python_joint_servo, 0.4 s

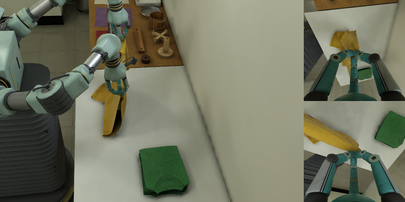R joints 122 33 -101 89 -108 112 -66, 541 -184 1063, 16 0 -99, -11 -99 -2, 2, tips 0 -9 146, 7 5 146, -8 2 147. L joints 123 20 -99 69 -111 121 31, 577 128 1116, 16 0 -99, 90 40 15, 1, tips 0 7 147, 7 -5 148, -8 -6 146. Torso joints 259. Base. Camera 466 -1160 1995, 15 69 -71, 99 -15 6
right.servo_j([2.128, 0.579, -1.762, 1.554, -1.888, 1.959, -1.152])
right.gripper.move(0.002)
right.move_thumb(0.000, -0.009, 0.146)
right.move_index(0.007, 0.005, 0.146)
right.move_middle(-0.008, 0.002, 0.147)
left.servo_j([2.146, 0.353, -1.721, 1.201, -1.931, 2.104, 0.537])
left.gripper.move(0.001)
left.move_thumb(0.000, 0.007, 0.147)
left.move_index(0.007, -0.005, 0.148)
left.move_middle(-0.008, -0.006, 0.146)
torso.move(0.259)
base.move(0.000, 0.000, 0.000)

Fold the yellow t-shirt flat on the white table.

right.servo_j([2.012, 0.575, -1.765, 1.496, -1.981, 1.780, -1.137])
right.gripper.move(0.048)
right.move_thumb(0.000, 0.023, 0.121)
right.move_index(-0.031, -0.018, 0.106)
right.move_middle(0.032, -0.018, 0.105)
left.servo_j([2.038, 0.314, -1.696, 1.137, -2.006, 1.930, 0.625])
left.gripper.move(0.052)
left.move_thumb(0.000, -0.028, 0.119)
left.move_index(-0.035, 0.020, 0.102)
left.move_middle(0.030, 0.017, 0.106)
